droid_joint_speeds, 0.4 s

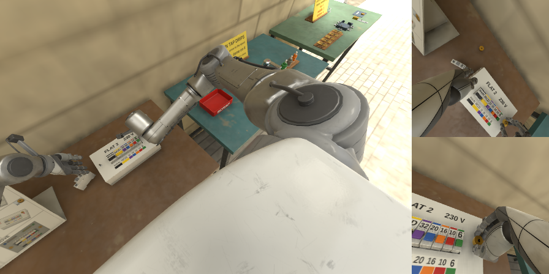R joints 61 39 -99 99 23 -71 118, 634 -129 79, 0 2 -100, 95 -32 -1, 17, tips 16 34 134, 26 66 135, 7 67 134, -11 46 61. L joints 30 34 -25 93 -124 77 -61, 617 84 194, 15 -88 -45, -27 -48 84, 40, tips 30 -104 101, 29 -155 104, 5 -166 111, -19 -156 105. Torso joints 936. Base. Head -43 58. Camera 104 -47 760, 38 -36 -85, -69 -73 0

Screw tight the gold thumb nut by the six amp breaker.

[-0.11, -0.52, 0.53, -0.55, 0.72, -1.12, 1.11, 0.98, 0.000, 0.000, 0.000, 0.000, 0.000, 0.000, 0.000, 0.000, 0.000, 0.000, 0.000, 0.000, 0.00, 0.00, 0.00, 0.00, 0.00, 0.00, 0.00, 0.62, 0.000, 0.000, 0.000, 0.000, 0.000, 0.000, 0.000, 0.000, 0.000, 0.000, 0.000, 0.000, 0.002, 0.000, 0.000, 0.000, 0.00, 0.00]
